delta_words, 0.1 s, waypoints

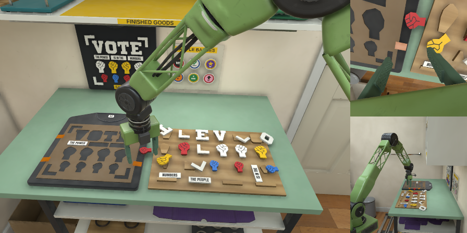R -97 583 546, 0 100 0, 90 0 44, 79. Base. Camera 648, 1 61 80, 100 -2 0

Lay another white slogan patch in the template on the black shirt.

R right 44 down 5 near 16 cw 10 B500500499
